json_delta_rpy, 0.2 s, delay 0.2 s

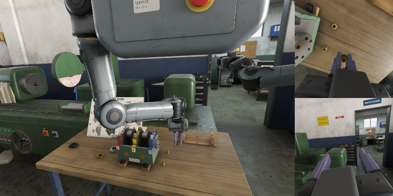R 535 -207 1333, 97 16 19, 15 -98 10, 80. L 324 21 916, 0 0 -100, 24 -97 0, 16. Base. Camera -401 -48 1370, 92 28 -28, 28 -96 -5

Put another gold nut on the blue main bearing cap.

{"left": {"position": {"x": 8.0, "y": 36.6, "z": 26.9}, "rotation": {"roll": 0.1, "pitch": 0.0, "yaw": 13.4}, "grip": 0.00}}
